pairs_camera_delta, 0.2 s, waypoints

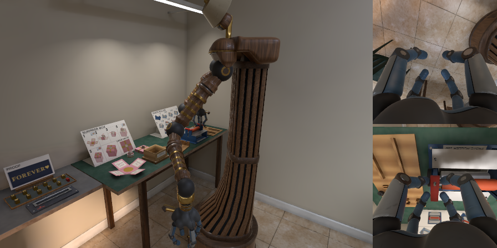R 145 2 2310, 1 95 32, -99 6 -14, 46, tips 0 -33 179, 33 0 179, 0 33 178, -32 -1 179. L -2 549 1024, 0 95 30, -45 -27 85, 59, tips 0 40 179, 39 0 179, 0 -39 179, -39 0 179. Base. Camera 826, 0 -95 -30

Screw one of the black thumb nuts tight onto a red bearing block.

R: position x=+0 y=-2 z=-1 grip=+1 thumb thumb_x=+0 thumb_y=-1 thumb_z=+0 index index_x=+0 index_y=+0 index_z=+0 middle middle_x=+0 middle_y=+0 middle_z=+0 ring ring_x=-1 ring_y=+1 ring_z=+0 | L: position x=+0 y=+0 z=+0 grip=+1 thumb thumb_x=+0 thumb_y=+0 thumb_z=+0 index index_x=+1 index_y=+0 index_z=+0 middle middle_x=+0 middle_y=+0 middle_z=+0 ring ring_x=+0 ring_y=+0 ring_z=+0 | base forward=+0 left=+0 turn_left=+0.0
